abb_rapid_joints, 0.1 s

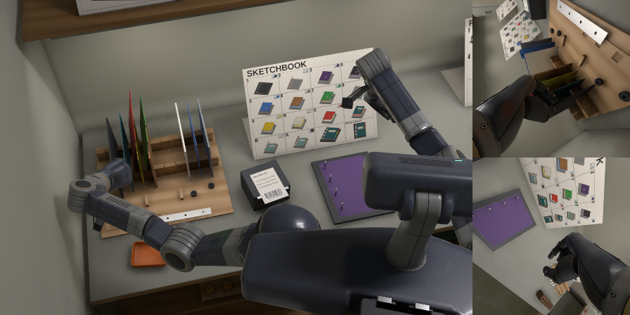R joints -23 90 -44 25 22 -99 -15, 621 19 290, -10 -65 -75, 73 47 -50, 9, tips 15 30 124, 15 64 126, 6 44 74, -10 40 66, -21 39 60. L joints 79 62 -6 30 63 -82 -158, 388 771 143, 62 54 -56, -58 81 14, 0, tips 14 -38 124, 23 -53 125, 1 -53 124, -11 -43 56, -22 -42 51. Torso joints 602. Base. Camera -494 141 1422, 61 18 -77, 23 -97 -4
T_ROB_R: MoveAbsJ [-22.8,89.7,-43.8,25.1,21.9,-99.1,-14.6], vmax, fine, tool0;
T_ROB_R: g_MoveTo 9.1;
T_ROB_R: Set_thumb [14.9,29.6,124.2];
T_ROB_R: Set_index [15.2,63.6,125.5];
T_ROB_R: Set_middle [6.4,43.8,74.1];
T_ROB_R: Set_ring [-9.6,40.0,66.2];
T_ROB_R: Set_little [-21.3,39.3,59.6];
T_ROB_L: MoveAbsJ [79.2,61.7,-6.0,29.6,62.7,-81.9,-157.8], vmax, fine, tool0;
T_ROB_L: g_MoveTo 0.0;
T_ROB_L: Set_thumb [14.3,-38.1,123.9];
T_ROB_L: Set_index [22.6,-53.1,125.5];
T_ROB_L: Set_middle [0.9,-52.8,124.2];
T_ROB_L: Set_ring [-10.5,-43.4,55.6];
T_ROB_L: Set_little [-21.7,-41.9,50.8];
Set_torso [602.2];
Set_base [0.0,0.0,0.0];

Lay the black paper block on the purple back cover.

T_ROB_R: MoveAbsJ [-22.8,89.8,-43.9,25.0,21.9,-99.0,-14.6], vmax, fine, tool0;
T_ROB_R: Set_thumb [14.9,29.9,124.2];
T_ROB_R: Set_index [15.5,63.7,125.7];
T_ROB_R: Set_middle [6.4,43.7,74.1];
T_ROB_R: Set_ring [-9.6,40.0,65.8];
T_ROB_R: Set_little [-21.1,39.3,59.7];
T_ROB_L: MoveAbsJ [79.2,61.7,-6.1,30.0,62.6,-81.8,-157.4], vmax, fine, tool0;
T_ROB_L: Set_thumb [19.5,-68.3,108.9];
T_ROB_L: Set_index [20.1,-38.8,119.2];
T_ROB_L: Set_middle [5.1,-41.0,117.8];
T_ROB_L: Set_ring [-10.8,-43.7,55.2];
T_ROB_L: Set_little [-21.9,-41.9,51.5];
Set_base [0.1,-0.1,0.0];
